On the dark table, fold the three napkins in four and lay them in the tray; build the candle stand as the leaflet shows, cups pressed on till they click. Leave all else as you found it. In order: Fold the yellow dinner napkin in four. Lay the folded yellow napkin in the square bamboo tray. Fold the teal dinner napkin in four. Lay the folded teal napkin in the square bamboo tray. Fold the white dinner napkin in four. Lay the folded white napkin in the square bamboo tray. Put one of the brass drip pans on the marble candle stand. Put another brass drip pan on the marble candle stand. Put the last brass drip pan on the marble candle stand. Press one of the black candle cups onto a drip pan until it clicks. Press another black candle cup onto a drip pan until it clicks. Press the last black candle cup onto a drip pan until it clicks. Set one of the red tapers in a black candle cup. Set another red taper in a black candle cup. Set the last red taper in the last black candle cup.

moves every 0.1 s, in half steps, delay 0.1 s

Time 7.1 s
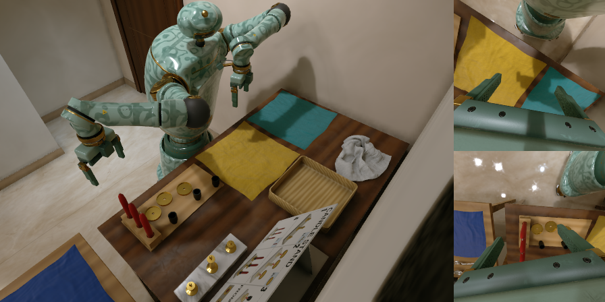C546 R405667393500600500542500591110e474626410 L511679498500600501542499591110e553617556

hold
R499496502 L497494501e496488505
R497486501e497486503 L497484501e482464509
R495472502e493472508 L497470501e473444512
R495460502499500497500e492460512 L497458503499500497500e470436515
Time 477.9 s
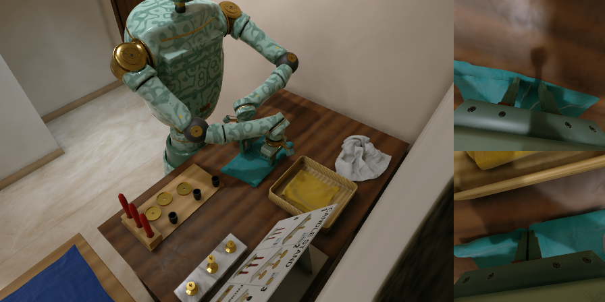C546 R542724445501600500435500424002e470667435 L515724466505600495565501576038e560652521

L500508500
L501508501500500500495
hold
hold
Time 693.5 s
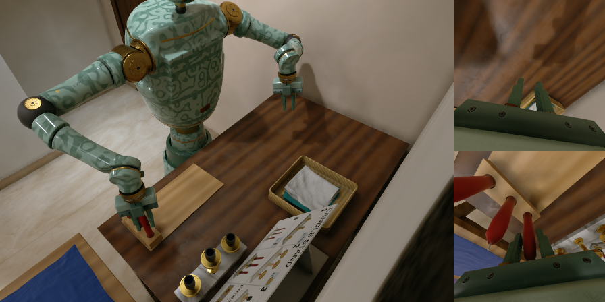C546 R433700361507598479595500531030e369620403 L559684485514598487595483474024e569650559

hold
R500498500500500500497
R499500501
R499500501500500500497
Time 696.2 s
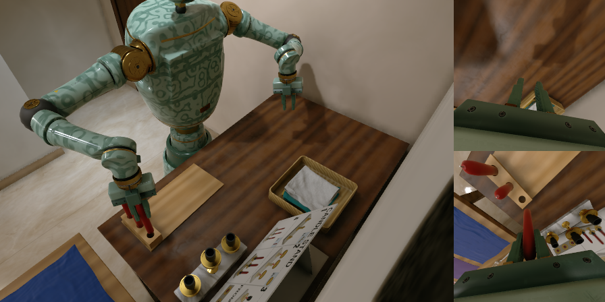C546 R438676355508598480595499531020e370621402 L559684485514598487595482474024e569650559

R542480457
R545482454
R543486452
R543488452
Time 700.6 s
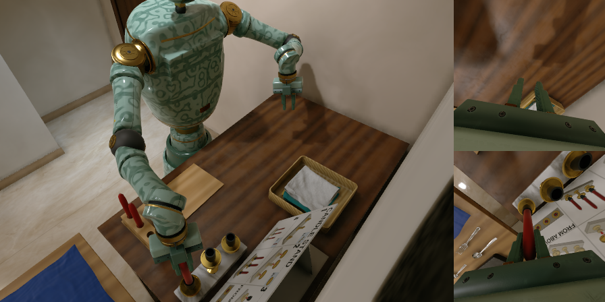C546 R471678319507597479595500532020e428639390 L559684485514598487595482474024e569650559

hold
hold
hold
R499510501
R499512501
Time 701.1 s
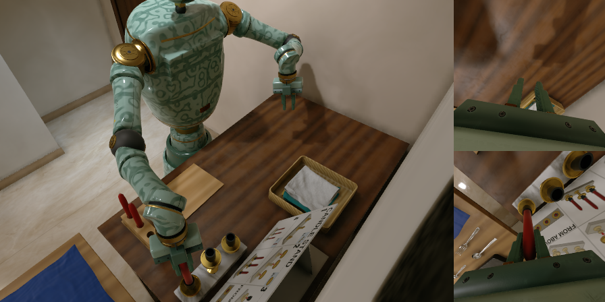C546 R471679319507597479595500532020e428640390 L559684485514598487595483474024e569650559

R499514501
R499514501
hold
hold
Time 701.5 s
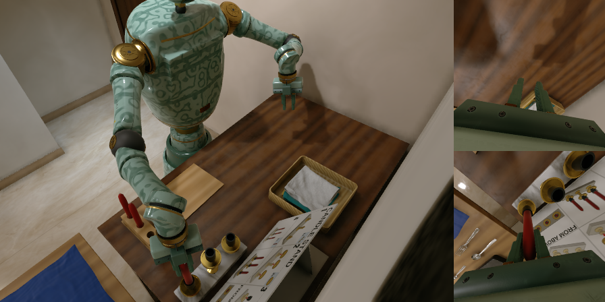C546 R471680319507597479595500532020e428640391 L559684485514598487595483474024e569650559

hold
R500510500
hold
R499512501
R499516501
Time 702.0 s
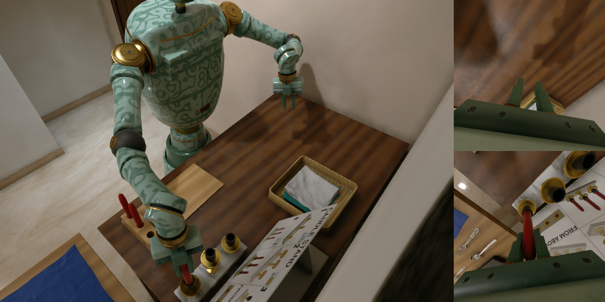C546 R471681319507597479595500532020e428640391 L559684485514598487595482474024e569650559

R499518501
R499518501
R499516501
hold
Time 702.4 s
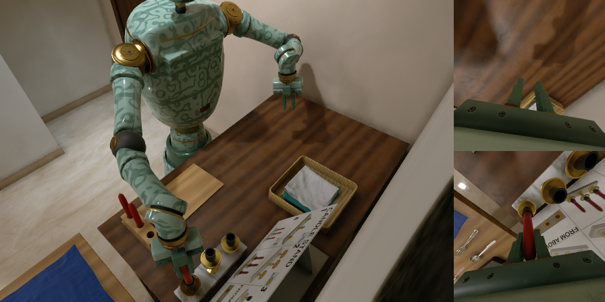C546 R471682319507597479595500532020e428641391 L559684485514598487595482474024e569650559

hold
R499516501
R499518501
R499520501
R499522501
hold
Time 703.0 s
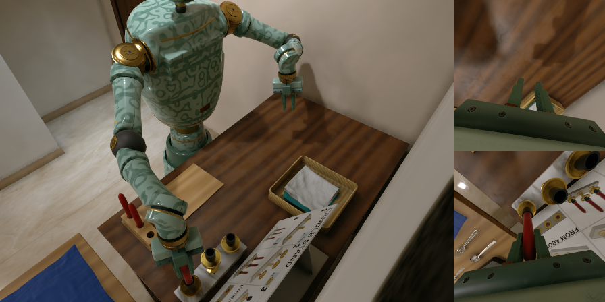C546 R471683319507597478595500532021e428641391 L559684485514598487595482474024e569650559

hold
hold
R499516499503500500492
hold
hold
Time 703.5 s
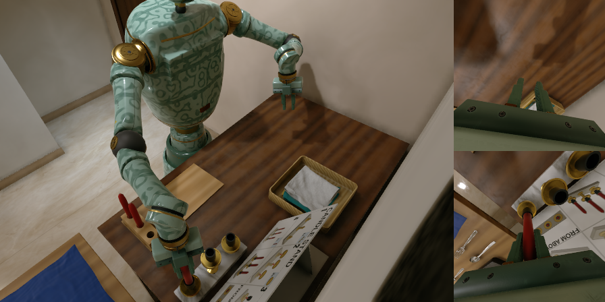C546 R471684319507597479595500532020e428641391 L559684485514598487595482474024e569650559

hold
R499516501
R499518501
R499522501
R497524500
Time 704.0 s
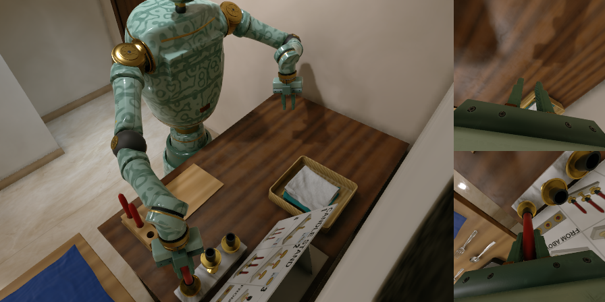C546 R471684319507597479595500532020e429641391 L559684485514598487595482474024e569650559

hold
hold
R499518501
R499512501
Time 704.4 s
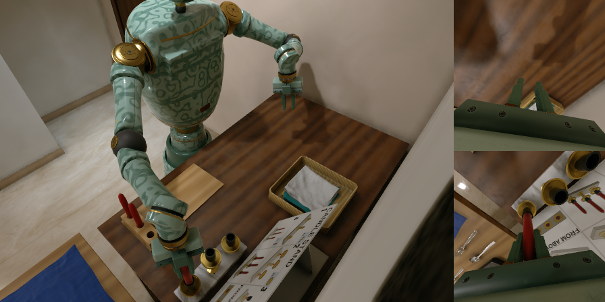C546 R471684319507597479595500532020e429641391 L559684485514598486595482474024e569650559

R499506501
R499500501500500500518
hold
R499498501
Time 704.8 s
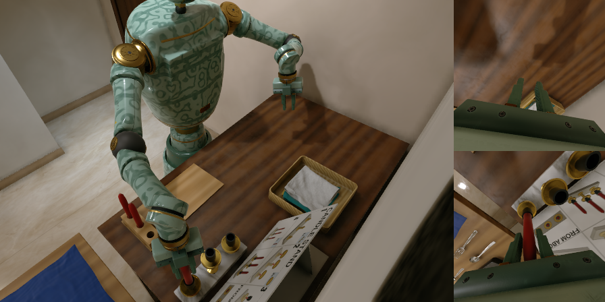C546 R471684319507597479595500532038e428642391 L559684485514598487595483474024e569650559

hold
hold
hold
R498488504
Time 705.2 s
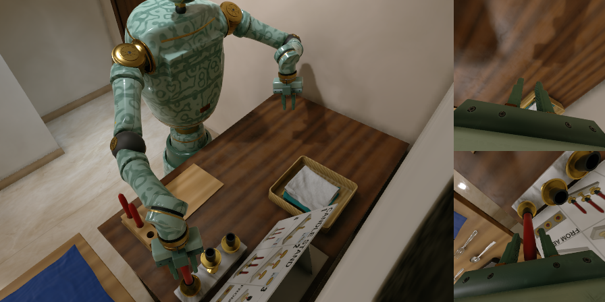C546 R471683319507597479595500532038e428642391 L559684485514598487595482474024e569650559

R495472510
R488452525
R478440539
R467448549
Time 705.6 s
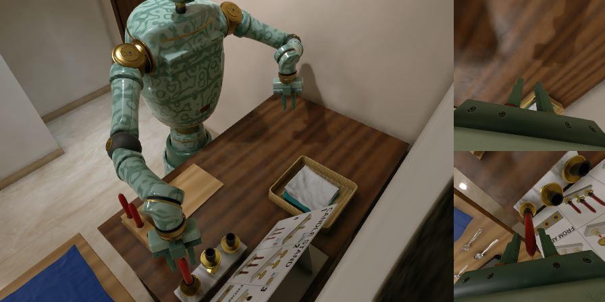C546 R469676323507597479595500532038e425642391 L559684485514598487595483474024e569650559

R458464555
R451482559
R445494561
R439498564
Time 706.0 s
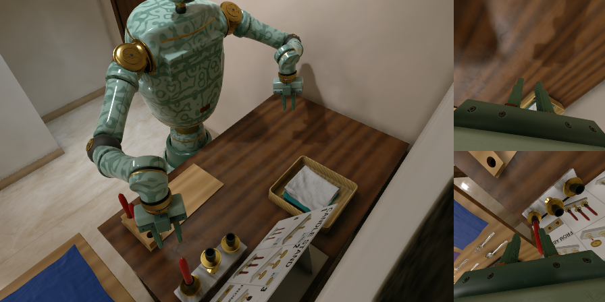C546 R460670335507597478595500532038e409645392 L559684485514598487595483474024e569650559

R435500565
R433500563
R435500562
R444502554
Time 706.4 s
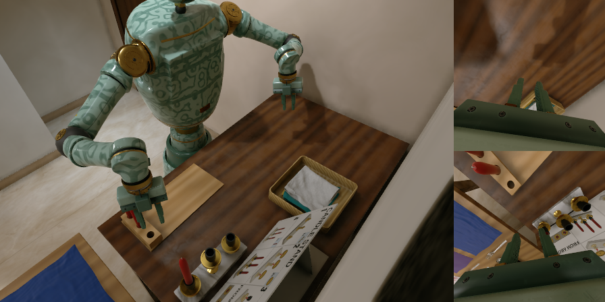C546 R446670348508597478595500532038e387642396 L559684485514598487595483474024e569650559

R457502542
R466502537e449460525
R461506541e462516532
R445514550e464568549
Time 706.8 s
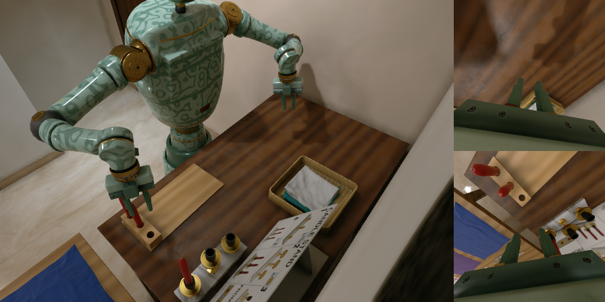C546 R437671357508597479595499532038e371631402 L559684485514598487595483474024e569650559

R437524552e466584561
R440530547e470570562
R454532536500502503500e481554553
R475532523
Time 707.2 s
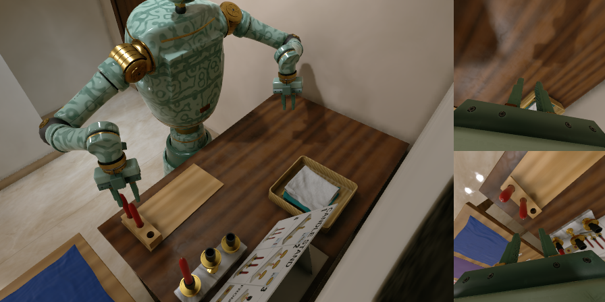C546 R425676368508597479595499532038e364647415 L559684485514598487595483474024e569651559

R488526511
R496514504
hold
hold
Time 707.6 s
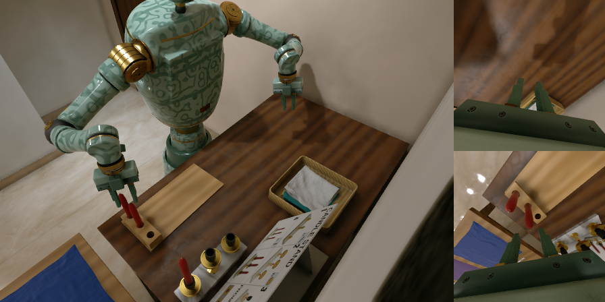C546 R423680370507598479595500531038e363653420 L559684485514598487595483474024e569650559

R500506500
R501516501
R503530500
R503540500
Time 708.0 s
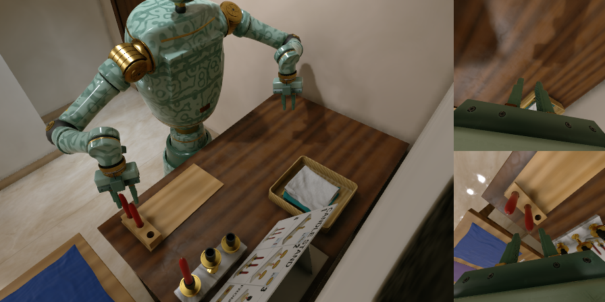C546 R423683370507598479595500531038e363654421 L559684485514598487595482474024e569650559

R503546500e516544521
R500548500
R499548501
R499544501
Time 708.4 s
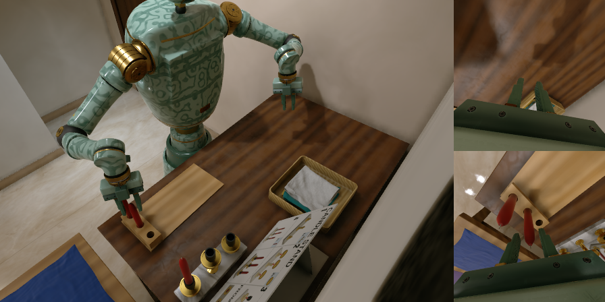C546 R423693370507598479595500531038e367662425 L559684485514598487595483474024e569651559

R499534501
R500520500
R500510500
hold
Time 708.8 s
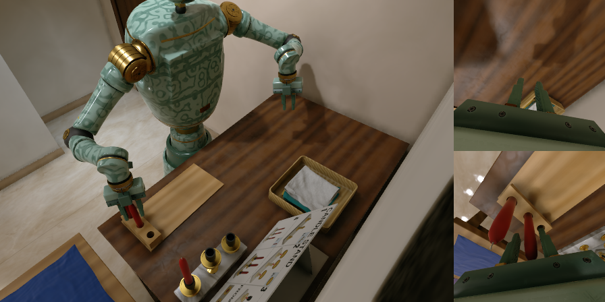C546 R423699370507598479595500531038e369668428 L559684485514598487595482474024e569650559

hold
hold
R503498500500500500493
hold
hold
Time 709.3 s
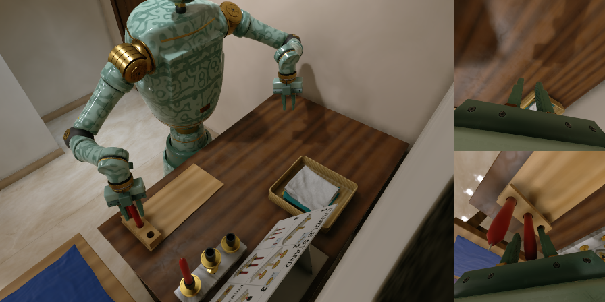C546 R424700370507598479595500531031e369668429 L559684485514598487595483474024e569651559

R500498500500500500493
Re504506502
R500500500500500500493
hold
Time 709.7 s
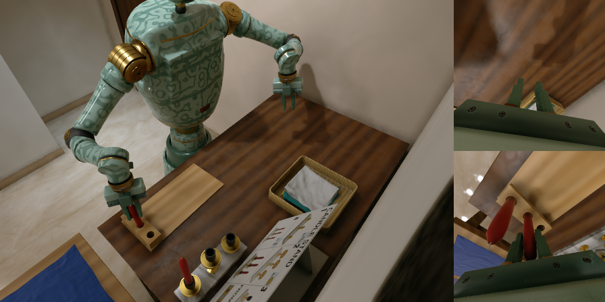C546 R424699370507598479595500531020e369668428 L559684485514598487595483474024e569651559

R500500500500500500493
hold
hold
R500500500500500500504
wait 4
R500490500
R501478501
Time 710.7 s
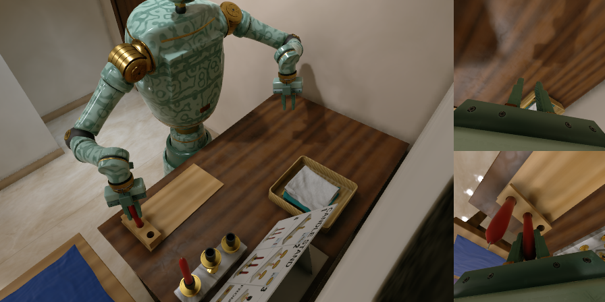C546 R424699370507598480595500531020e370668428 L559684485514598487595483474024e569651559

R501458501
R499442501
R500436500e484454471
R504436499
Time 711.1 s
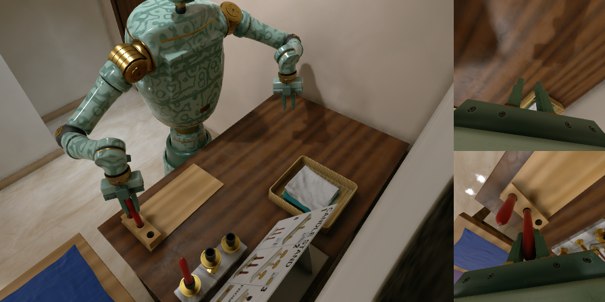C546 R424690370507598479595500531020e366662424 L559684485514598487595482474024e569651559

R519440491
R536450483
R552460477499498499500
R562468476e525440445
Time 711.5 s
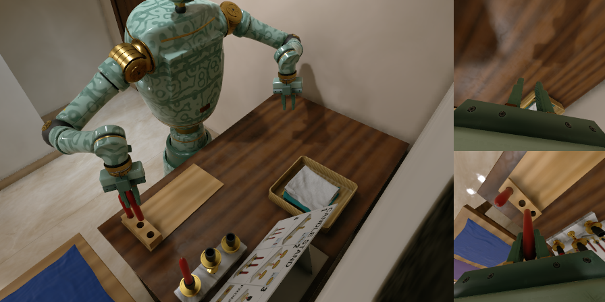C546 R429678367506598479595500531020e366649415 L559684485514598487595482474024e569650559

R562476479e529442449
R560482483500500497500e537454455
R560486486e547488463
R563488489e562522467
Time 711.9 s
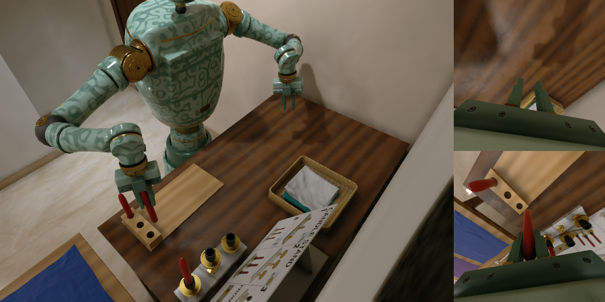C546 R442673363506598479595500531020e372636403 L559684485515598487595482474024e569650559

R568490492e571536471
R571490495500500500500e575532472
R571492495
R571492495
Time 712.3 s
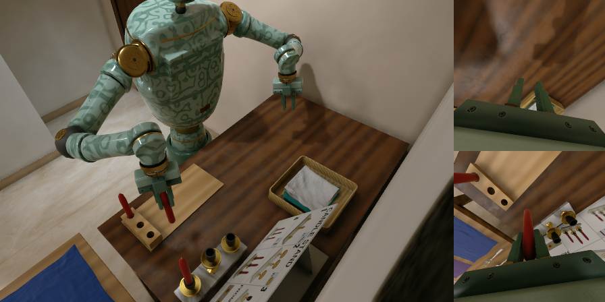C546 R457671361507598480595500531020e387642397 L559684485514598487595482474024e569651559

R571492495
R571492495
R570494493
R567496490e574512495
